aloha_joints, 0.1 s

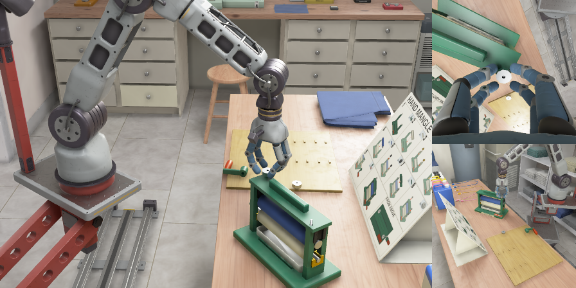R joints 67 24 103 0 52 -162, 497 -488 205, 0 0 -100, -9 100 0, 21, tips 19 -18 147, 18 18 146, -18 18 147, -18 -18 146. Torso joints 404. Base. Camera -551 -1165 947, 68 55 -47, 63 -78 -1
[1.161, 0.423, 1.806, 0.003, 0.915, -2.826, 0.16, 0.019, -0.018, 0.147, 0.018, 0.018, 0.146, -0.018, 0.018, 0.147, -0.018, -0.018, 0.146, 0.404, 0.000, 0.000, 0.000]

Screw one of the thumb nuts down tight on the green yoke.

[1.159, 0.423, 1.807, -0.001, 0.914, -2.920, 0.17, 0.019, -0.018, 0.147, 0.018, 0.018, 0.147, -0.018, 0.018, 0.146, -0.018, -0.018, 0.146, 0.404, 0.000, 0.000, 0.000]
